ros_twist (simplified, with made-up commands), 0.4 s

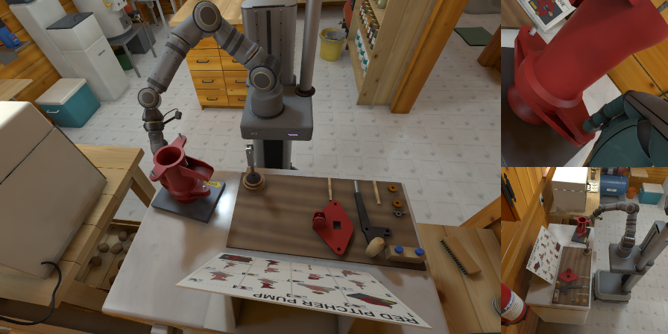R 387 -327 110, 5 1 -100, 99 14 5, 48, tips 13 -4 105, 11 77 106, 5 36 62. Base. Camera 879 89 722, -61 -15 -78, -13 99 -9

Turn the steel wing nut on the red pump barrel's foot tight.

twist: {linear: {x: 0.051, y: -0.015, z: 0.000}, angular: {x: 0.00, y: 0.00, z: 0.00}}
gripper: {position: 0.050}
thumb: {thumb_x: 0.000, thumb_y: 0.000, thumb_z: 0.000}
index: {index_x: 0.004, index_y: 0.013, index_z: -0.002}
middle: {middle_x: 0.000, middle_y: 0.000, middle_z: 0.000}
cmd_vel: {linear: {x: 0.000, y: 0.000}, angular: {z: 0.000}}
